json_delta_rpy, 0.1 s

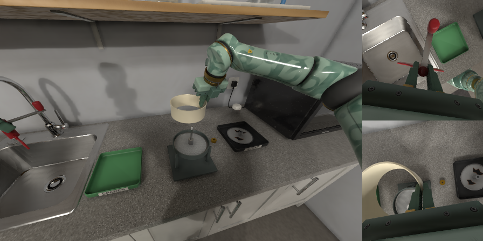R 571 -225 244, 38 3 -92, 7 -100 0, 4. L 515 368 281, 24 -23 -94, -68 -74 1, 19. Base. Head -15 35. Camera 152 -22 479, 79 -21 -58, -25 -97 0

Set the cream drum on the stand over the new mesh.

{"right": {"position": {"x": -16.6, "y": 1.2, "z": 1.7}, "rotation": {"roll": 0.0, "pitch": 0.0, "yaw": 0.8}, "grip": 0.00}, "left": {"grip": 0.00}}
